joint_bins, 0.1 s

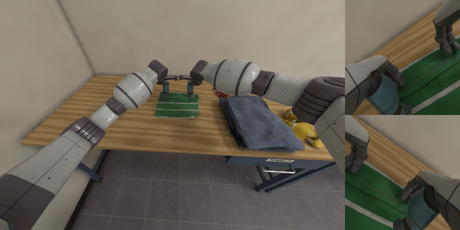R joints 116 27 -94 77 60 -62 58, 925 -59 835, -8 1 -100, 100 2 -8, 50, tips 21 22 153, 30 93 154, 6 93 154. L joints 88 24 -47 80 33 -83 38, 917 118 833, -9 1 -100, -100 -2 9, 50, tips 21 -23 153, 30 -93 155, 6 -93 154. Torso joints 375. Base. Head 5 45. Camera 236 7 1327, 70 6 -71, 9 -100 0

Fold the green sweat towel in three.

129 129 127 131 128 127 130 109 128 128 128 128 128 128 128 128 128 129 130 126 131 129 127 130 108 128 128 128 128 128 128 128 128 128 127 128 128 128 128 128
